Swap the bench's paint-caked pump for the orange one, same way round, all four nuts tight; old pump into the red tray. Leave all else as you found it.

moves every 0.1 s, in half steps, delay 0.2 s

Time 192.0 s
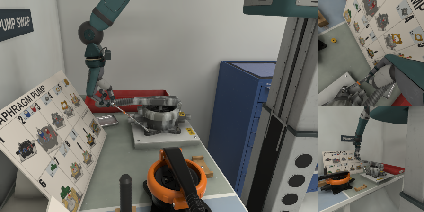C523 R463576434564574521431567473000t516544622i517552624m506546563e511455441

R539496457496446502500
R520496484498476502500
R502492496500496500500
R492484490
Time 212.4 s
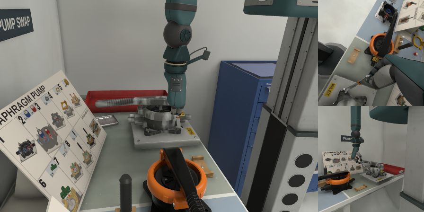C523 R518571414508580560491561421000t516545622i517553624m506546562e524425413

R472500518500528502500
hold
hold
hold
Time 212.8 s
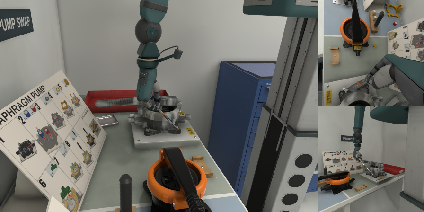C523 R501572422538580547451560437000t516545622i517553624m506546562e518428425

hold
R494514510504498490500
R488528518506498480500
R492532520506500484500
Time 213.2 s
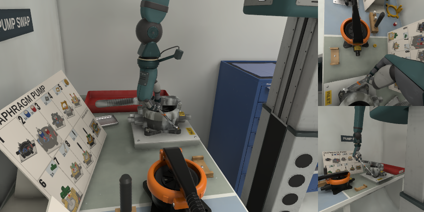C523 R502572422537580548451560437000t516545622i517553624m506546562e518428425

R506524510502492494500
R544508479496452500500
R585496454494406502500
R615492454492382504500
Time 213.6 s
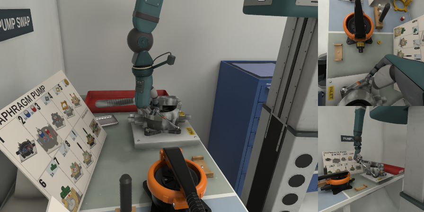C523 R501577425543575551459566438000t516545622i517553624m506546562e515435427

R626492476492376504500
R628492502492376504500
R627492528494376502500
R621496552496378500500
